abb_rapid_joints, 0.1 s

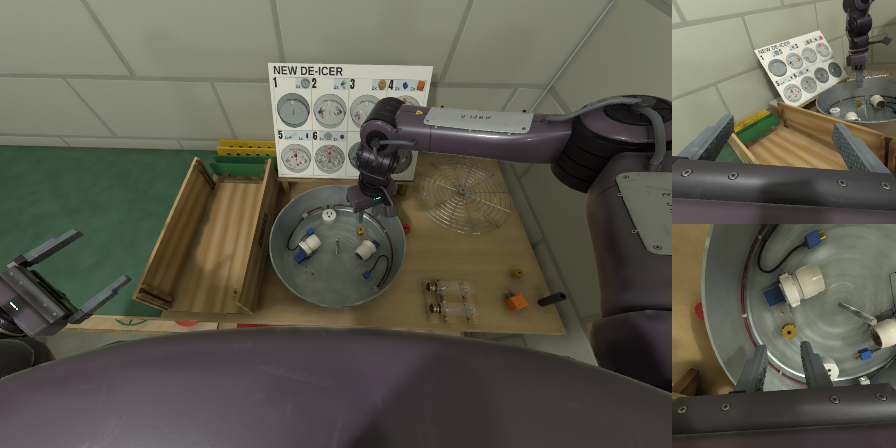R joints 89 21 -105 87 -74 0 131, 490 -68 116, 1 0 -100, -43 90 0, 36. L joints 53 122 -126 112 60 53 -119, 284 436 267, 82 -57 -7, -56 -75 -34, 110. Torso joints 847. Base. Camera 122 6 682, 51 1 -86, 3 -100 0
T_ROB_R: MoveAbsJ [89.2,21.1,-105.4,87.3,-73.9,-0.4,131.0], vmax, fine, tool0;
T_ROB_R: g_MoveTo 36.0;
T_ROB_L: MoveAbsJ [53.4,121.5,-125.9,111.9,59.9,52.9,-119.4], vmax, fine, tool0;
T_ROB_L: g_MoveTo 110.0;
Set_torso [847.2];
Set_base [0.0,0.0,0.0];

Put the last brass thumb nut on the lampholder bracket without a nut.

T_ROB_R: MoveAbsJ [96.5,26.9,-111.6,95.3,-70.5,3.8,121.1], vmax, fine, tool0;
T_ROB_L: MoveAbsJ [53.1,121.6,-125.7,112.1,59.9,52.8,-119.5], vmax, fine, tool0;
Set_base [-0.1,-0.1,0.0];
